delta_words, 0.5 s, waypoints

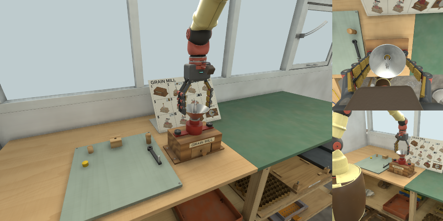R 116 241 596, 1 100 -1, 92 0 39, 109. Base. Camera 428, -1 38 92, 100 2 0

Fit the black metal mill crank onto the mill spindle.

R left 1 down 1 near 1 tipaway 0 open 14
